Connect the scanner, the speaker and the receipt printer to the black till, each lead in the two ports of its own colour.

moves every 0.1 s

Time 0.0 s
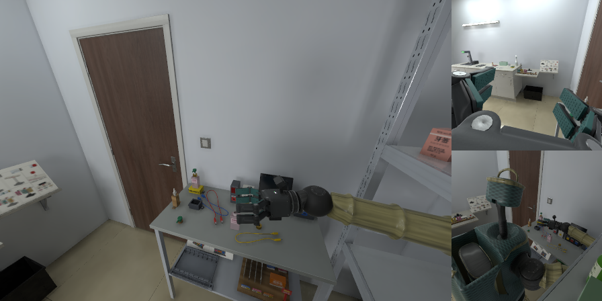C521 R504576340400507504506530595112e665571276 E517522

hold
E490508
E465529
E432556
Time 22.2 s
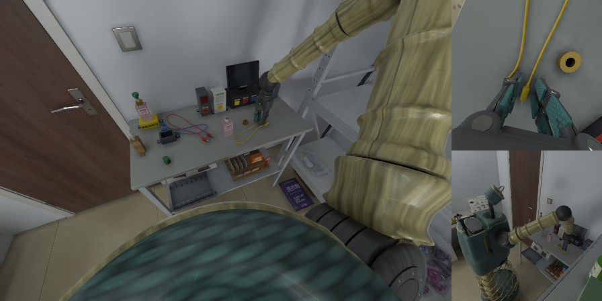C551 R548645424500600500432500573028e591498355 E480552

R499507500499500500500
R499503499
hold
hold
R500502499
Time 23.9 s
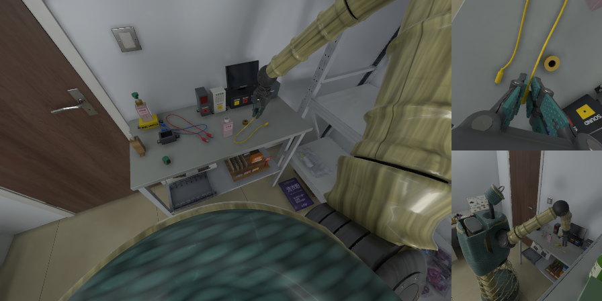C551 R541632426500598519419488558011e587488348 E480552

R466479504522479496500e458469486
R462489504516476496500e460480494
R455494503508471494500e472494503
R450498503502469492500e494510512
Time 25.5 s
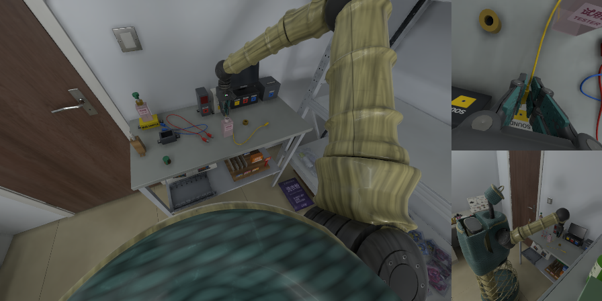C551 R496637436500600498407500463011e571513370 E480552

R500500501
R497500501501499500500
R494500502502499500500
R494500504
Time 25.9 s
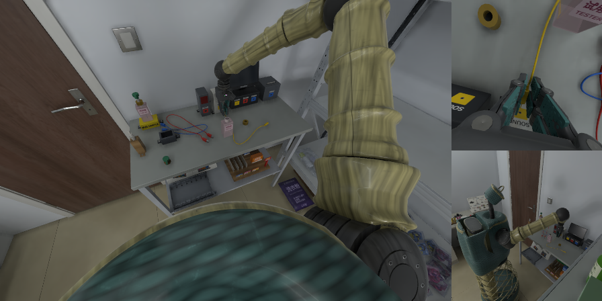C551 R495638437500600500407500462011e570513371 E480552

R496500506
R497500506
R497500506
R497499507
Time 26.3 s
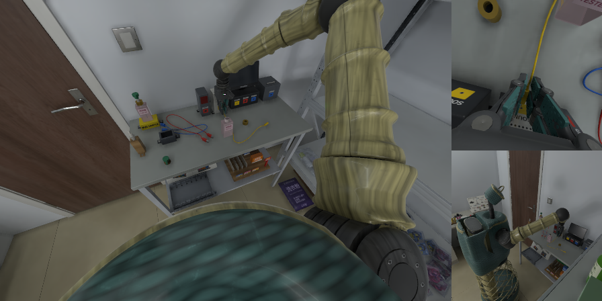C551 R493638439500600500407500462011e568514372 E480552

R497499506
R498499505
hold
hold
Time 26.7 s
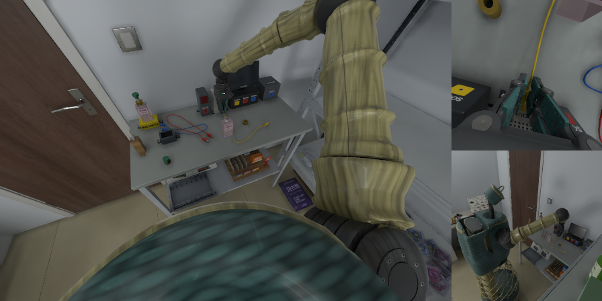C551 R492638441500600499407500462011e567515372 E480552

R499500504
R498500506
R498500506
R498500508
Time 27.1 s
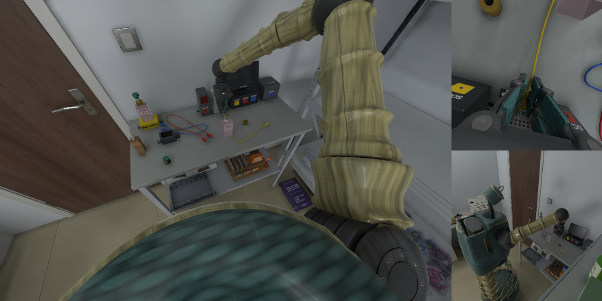C551 R492638442501600499407500462011e566515373 E480552

R497500509
R497500509e500505502
R497500509
hold
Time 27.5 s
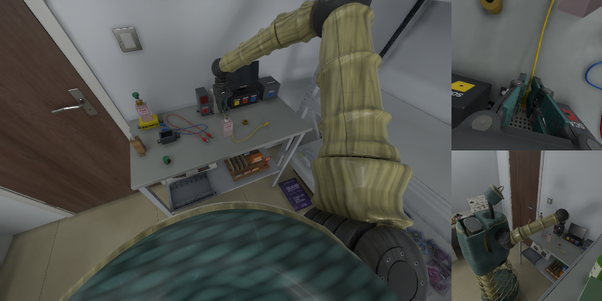C551 R491638443501600499407500462011e566517374 E480552

R497500509
hold
hold
R499500506
R500500502
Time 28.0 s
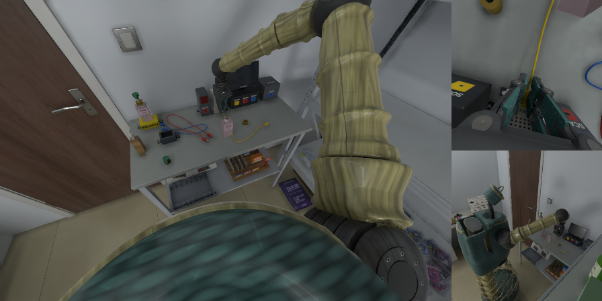C551 R492638443501600499407500462011e566517374 E480552

R501500500
R501500499
hold
hold
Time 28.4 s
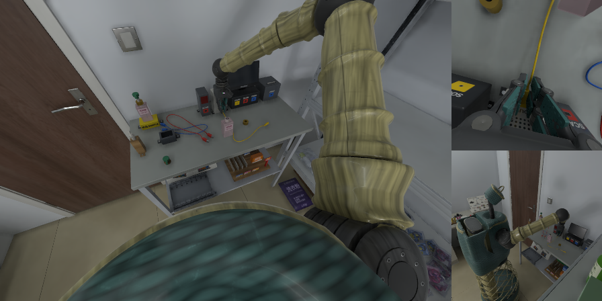C551 R492638442500600500407500462011e567516373 E480552

R501499499500500500517
hold
R500499499
hold
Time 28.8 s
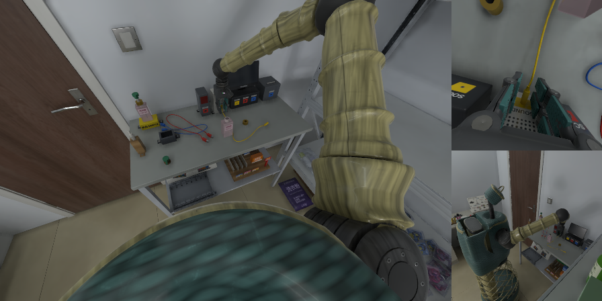C551 R492638442500600500407500462028e567516373 E480552

R499495498
R501485496
R506476488503503501514
R514471477509508502500e522462475
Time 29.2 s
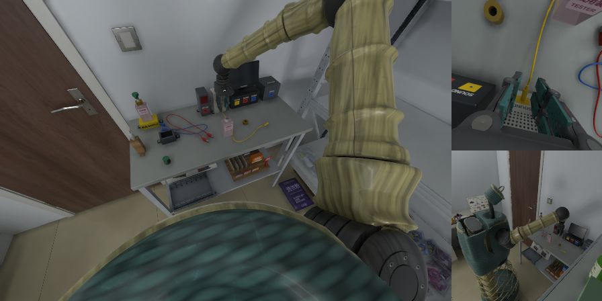C551 R494631438499600504406501466034e569511369 E480552

R522476473516513504500e525453466
R528487478520516507500e515451463
R532496483519517508500
R532499487514517508500
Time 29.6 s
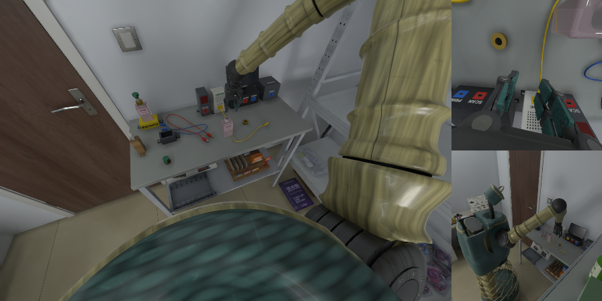C551 R507626430493595532401497488042e575490354 E480552

R531501488510518508500
R534502487507520508500e470468477
R540503485502524508500e481477481
R546504484498527508500e496485485
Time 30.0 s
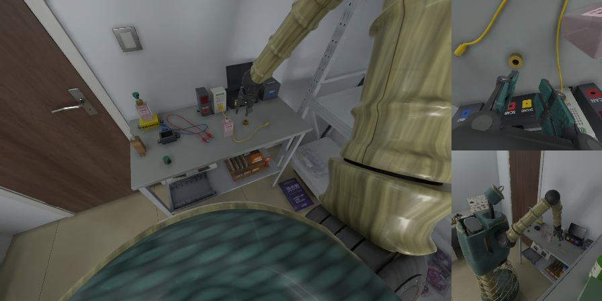C551 R523627424493591541403484520042e566476344 E480552

R548506485496528507500e508492489
R548507484495528506500e521498492
R548508484494526505500e535503494
R546509485494523504500
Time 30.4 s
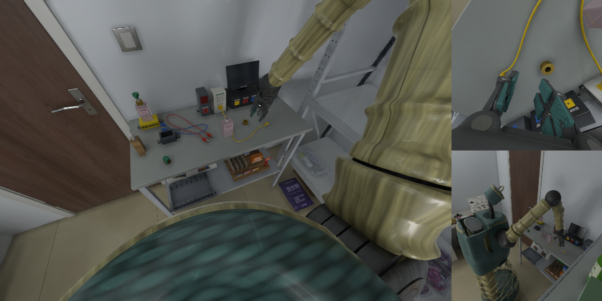C551 R544630417500594535421479557042e574474340 E480552

R542511488496519503500
R531512492498513503500
R517511497499508502500
R508508499500504501500
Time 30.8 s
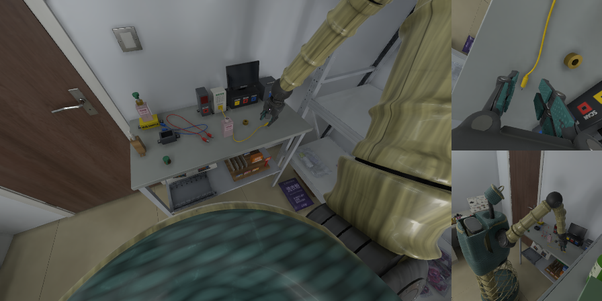C551 R556635414501595532433477571042e579476340 E480552

R503504500
hold
hold
hold
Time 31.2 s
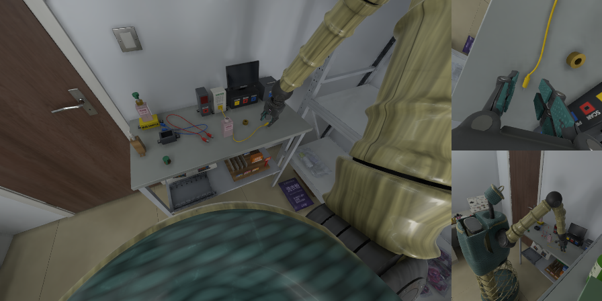C551 R556635414502595533433477571042e576476340 E480552

R499504503497501500486
R497509505493503500500
R498514507486505502500e553536513
R496517507480506503500
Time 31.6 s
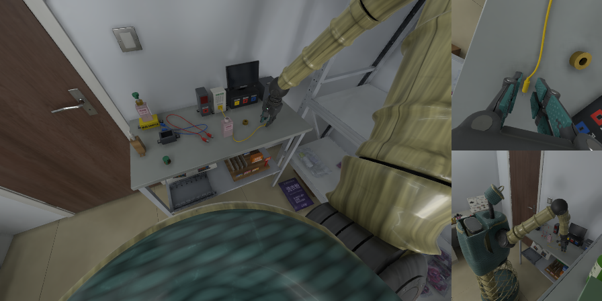C551 R555639416502598518438487577028e590484344 E480552

R495516505481505503500
R496516502486504502500
R498512500493503501500
R499507500498501500472
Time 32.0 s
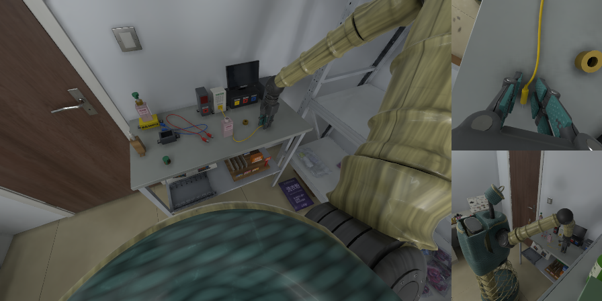C551 R554646417500600500442500582028e601499350 E480552

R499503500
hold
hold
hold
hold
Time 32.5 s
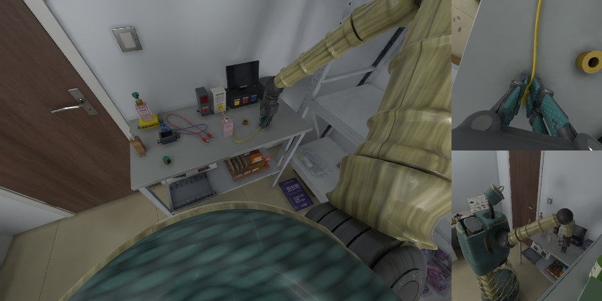C551 R554646418500600500442500581010e600499351 E480552

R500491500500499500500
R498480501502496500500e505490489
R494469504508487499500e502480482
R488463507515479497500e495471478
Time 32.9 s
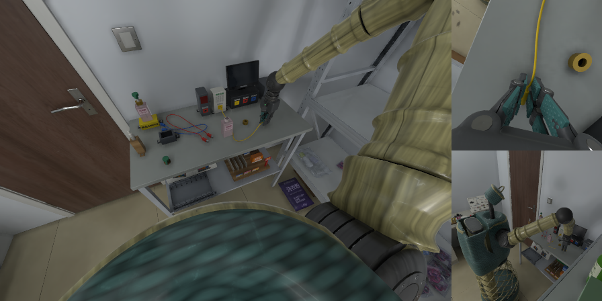C551 R553639418500600505435496576011e601494346 E480552

R481467513518473496500
R476476517516470495500
R472487520510468494500e486495503
R470494521504467493500e497510512
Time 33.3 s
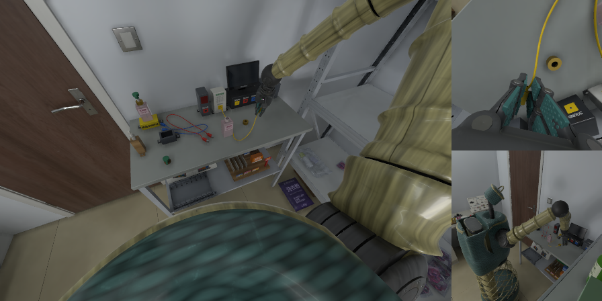C551 R544628425500596527408489539011e596486343 E480552

R470500521500467493500e503522519
R470503520496467493500e504528523
R472507519490469494500e503538528
R474511519485472495500e498544532
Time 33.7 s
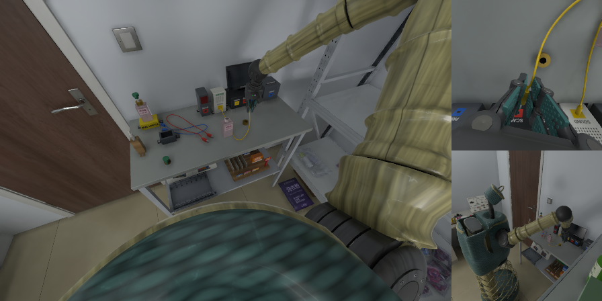C551 R531629434499598519400500491011e596499353 E480552

R480515520485476496500e491543532
R485517521487481497500e486537529
R489514518493489499500
R492509513498496500500
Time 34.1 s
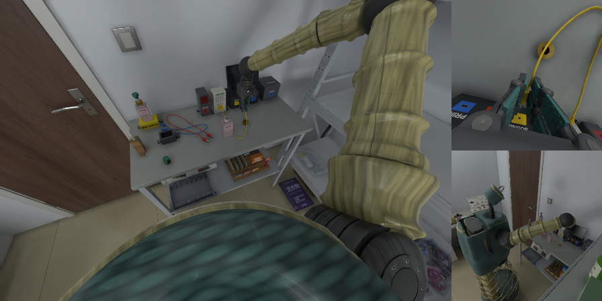C551 R524636443500600500407500464011e591514365 E480552

R496503506
hold
R500500500
hold
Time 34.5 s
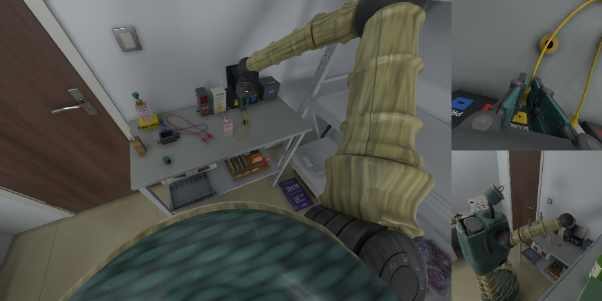C551 R523637445500600500407500464011e589516366 E480552

hold
R497500503
R494500506
R494501508
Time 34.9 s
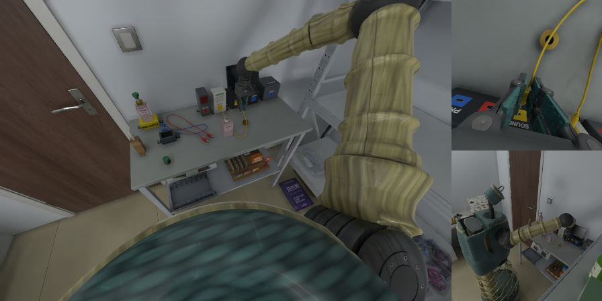C551 R521637447500600500407500464011e588516367 E480552

R495500508
R497499507
R497499507
R497500506
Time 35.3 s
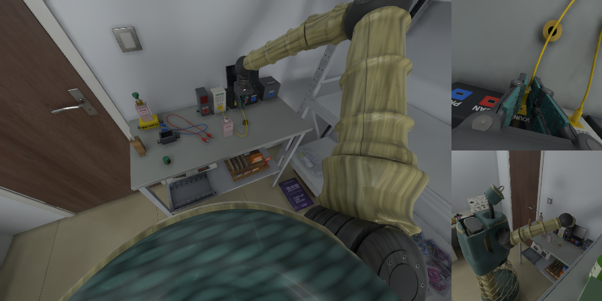C551 R520638450500600500407500464011e585518369 E480552

R497500506
R497499506501500500500
hold
hold
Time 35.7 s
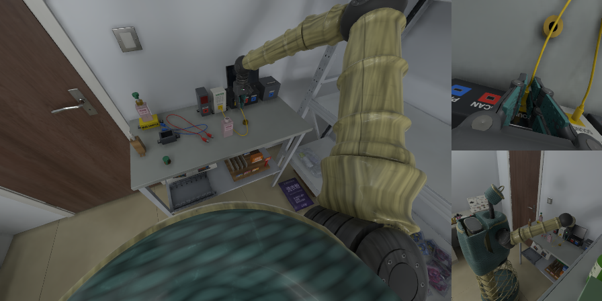C551 R519638451500600500407500463011e584519370 E480552

hold
R499499502
R498500504
R498500506
R497500507
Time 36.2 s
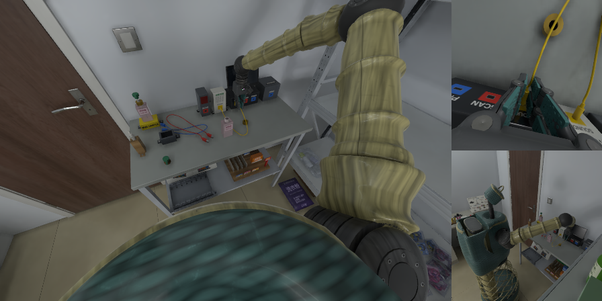C551 R519638452500600500407500463011e583519371 E480552

R497500508
R498500507
R498500507
R498500508
